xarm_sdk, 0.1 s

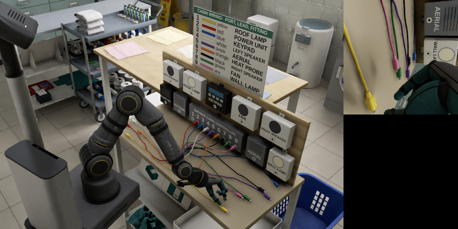R 297 -401 51, -15 -63 -77, 97 -23 0, 9, tips 12 24 105, 13 54 105, 5 37 62. Base. Camera -547 -762 1054, 68 48 -56, 57 -82 -1
arm.set_servo_cartesian([297.2, -401.4, 51.1, 179.8, 39.9, 76.5])
arm.set_gripper_position(91)
arm.move_thumb(12.5, 24.2, 104.9)
arm.move_index(12.7, 54.4, 105.4)
arm.move_middle(5.2, 36.6, 62.2)
base.move(0.0, 0.0, 0.0)

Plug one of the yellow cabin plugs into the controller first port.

arm.set_servo_cartesian([299.7, -402.6, 41.2, 179.8, 40.2, 76.2])
arm.move_thumb(13.0, 24.5, 104.4)
arm.move_index(12.6, 54.2, 105.3)
arm.move_middle(5.0, 36.8, 62.3)
base.move(0.1, -0.1, 0.0)
